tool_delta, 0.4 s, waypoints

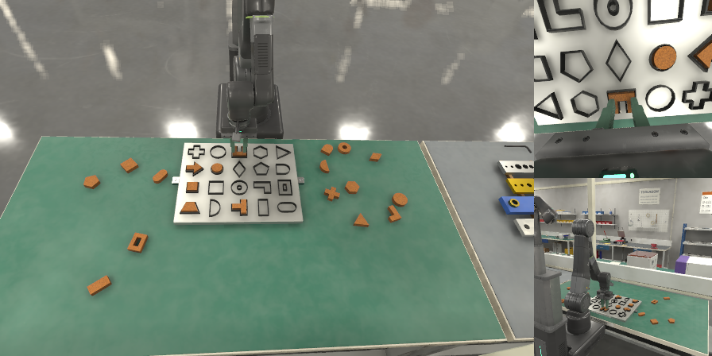R -38 807 713, 0 100 0, -100 0 -6, 28. Base. Camera 853, 6 80 59, 100 -7 0

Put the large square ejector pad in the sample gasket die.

R507564479500500485527 B500500500
